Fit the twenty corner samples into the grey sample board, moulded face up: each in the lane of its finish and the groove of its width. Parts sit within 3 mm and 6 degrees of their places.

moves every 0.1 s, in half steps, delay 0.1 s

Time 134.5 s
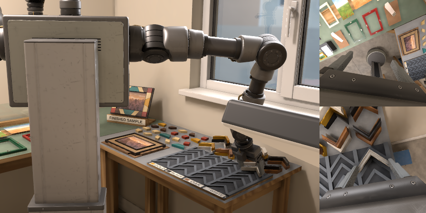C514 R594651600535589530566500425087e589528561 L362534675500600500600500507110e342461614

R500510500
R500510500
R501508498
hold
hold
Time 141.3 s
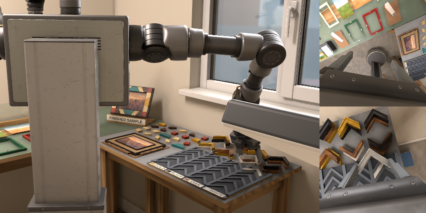C514 R594643610536588530565500424087e589525561 L362534675500600500600500507110e341461615

R469514429500498500500e500498487
R481520455e499508504
R490526477e497518513
R496526495
R498524499
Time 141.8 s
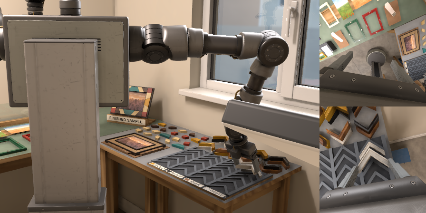C514 R587646594535589530566500425087e589525558 L362534675500600500600500507110e342461614

R500518500
R500510500
R500504500
hold
hold
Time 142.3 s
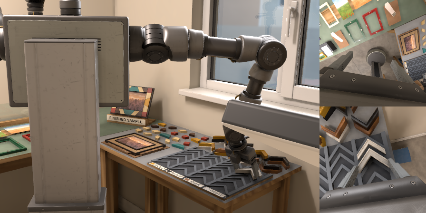C514 R587650594535589530566500425087e589529561 L362534675500600500600500507110e342461614

hold
R498502499
R498504499
R498508499
R500510500
R500510500
R500508500
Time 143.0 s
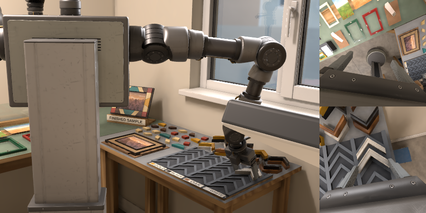C514 R587652594535589530566500425087e589530562 L362534675500600500600500507110e342461614

hold
R500502500
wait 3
R500502500500500500510
R500502500500500500508
hold
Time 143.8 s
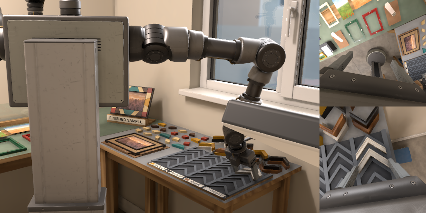C514 R587653594535588531566500425087e589531563 L362534675500600500600500507110e342461614

hold
hold
R500498500
hold
hold
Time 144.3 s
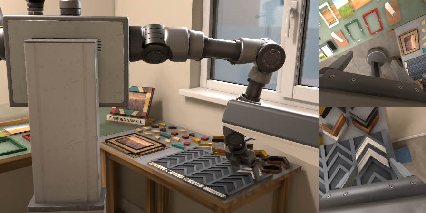C514 R587653594535589531566500425095e589531563 L362534675500600500600500507110e342461614

hold
R500486500
R500470500
R500456503499504502500
R501454511498512503500
R503460530494530508500
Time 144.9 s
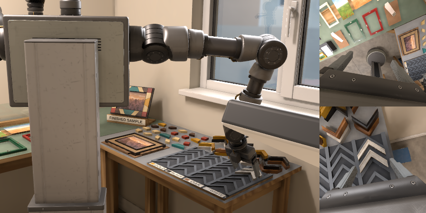C514 R587648594535589530565500424095e589527560 L362534675500600500600500507110e342461614

R508468546493548512500
R513474565491570518500
R516482578490586523500
R517488586492596527500
R516494591498602529500
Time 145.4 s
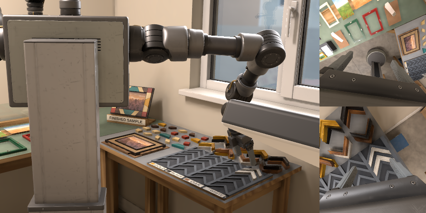C514 R589641606532594510527501404095e589527564 L362534675500600500600500507110e342461614

R516498591504602528500
R515500592508602529500
R515500592512602527500
R515500592517602523500
R516500591524602518500
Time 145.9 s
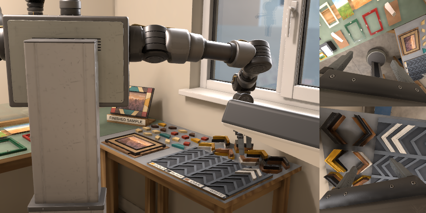C514 R593640629508600494443500418095e584535583 L362534675500600500600500507110e342461614

R516500591526602515500
R518498589528600509500
R516498591531600506500
R518500592530600500500
R517500593531600496500
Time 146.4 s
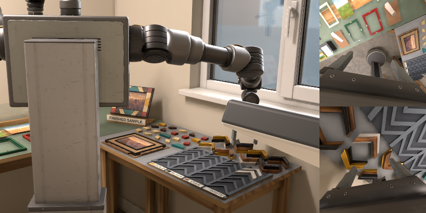C514 R597640651499599515401500490095e581541589 L362534675500600500600500507110e342461614

R516500591530598490500e484522528
R516500585528596486500
R513500573521580486500
R510502556514562488500
R509504534507538490500
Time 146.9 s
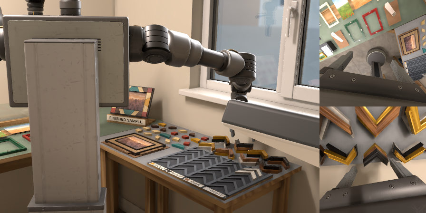C514 R601640672524593529424500565095e576547598 L362534675500600500600500507110e342462614

R505506519505518494500
R505506506
R503506502
hold
hold
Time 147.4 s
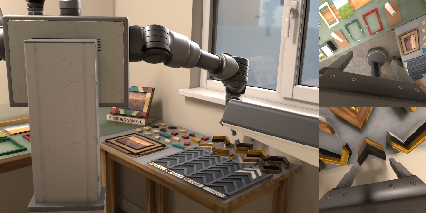C514 R602642677533590527436500577095e571551603 L362534675500600500600500507110e342462614

hold
R506512502
R512524504
R512530504
R509522504
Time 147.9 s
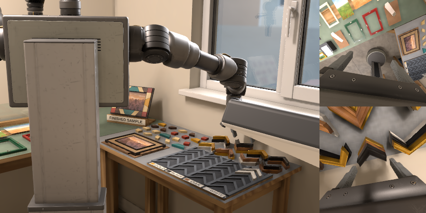C514 R603644678533590527436500577095e570553605 L362534675500600500600500507110e342462614

R505512504
hold
hold
hold
R500500500
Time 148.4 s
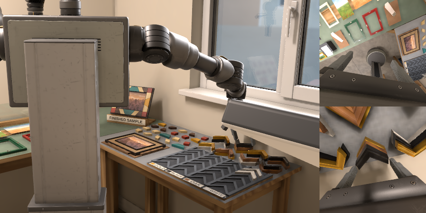C514 R605647678533590528436500577095e567555606 L362534675500600500600500507110e342462614

R500500500500500500460
R500500500500500500460
R498500499500500500460
hold
R500500500500500500490
R500500500500500500490
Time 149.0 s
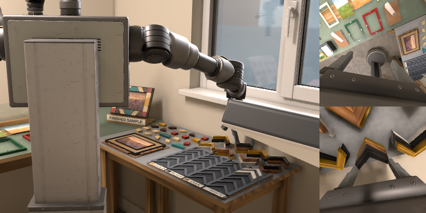C514 R604647678533590528436500577087e567555606 L362534675500600500600500507110e342462614

R500500500500500500490
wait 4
R497492498
R492486494500496500500
R484480485500484500500
R473480477500468500500
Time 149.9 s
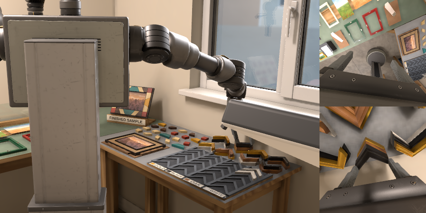C514 R604646678532590528435500576087e569554605 L362535675500600500600500507110e342462614

R458484463500444500500
R445490450499420502500
R435494443499404502500
R432498441499398502500e536456430
R429500441502396501500e527462448
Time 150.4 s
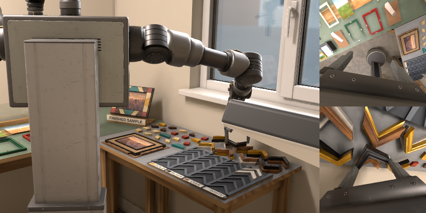C514 R592643667512591541404501527087e580546589 L362534675500600500600500507110e342462614

R429500441502394501500
R429500441499394502500
R431500439499394502500
R431502439499394502500
R429500441500394500500
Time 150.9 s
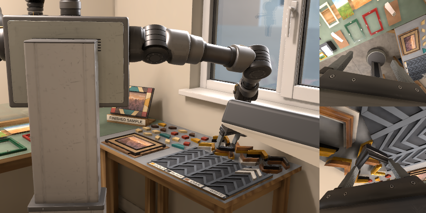C514 R575643652475590535418500442087e585539580 L362534675500600500600500507110e342462614

R428500443500394500500
R431500442499396502500
R431500442499394502500e484504548
R431500442499394502500
R431500442498396499500
